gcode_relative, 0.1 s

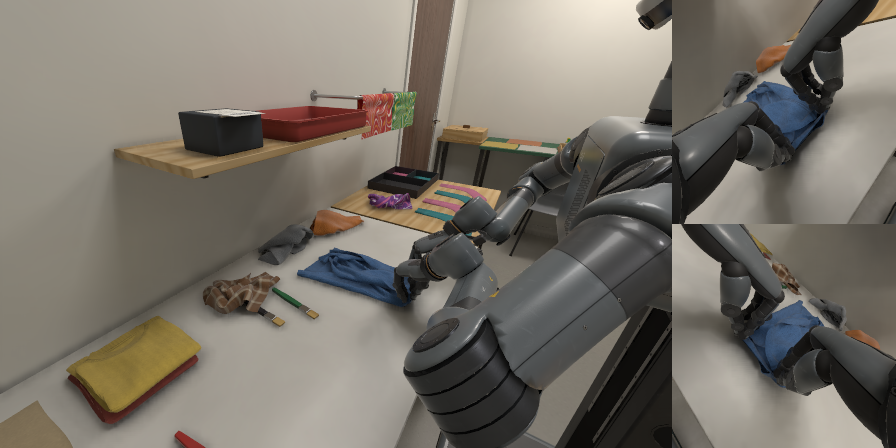R 385 -64 821, 0 10 -99, 93 37 4, 0, tips 15 44 123, 24 49 124, 6 56 125, -13 48 120. L 382 35 820, 0 -10 -99, -93 37 -3, 0, tips 14 -44 123, 23 -47 124, 6 -56 125, -13 -48 121. Base. Camera 232 672 1317, 47 -77 -43, -85 -53 2

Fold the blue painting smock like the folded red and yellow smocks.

T1 G91 G1 X3.7 Y-0.7 Z6.9 A0.0 B0.0 C0.0 S0.2
T2 G91 G1 X3.9 Y0.4 Z7.2
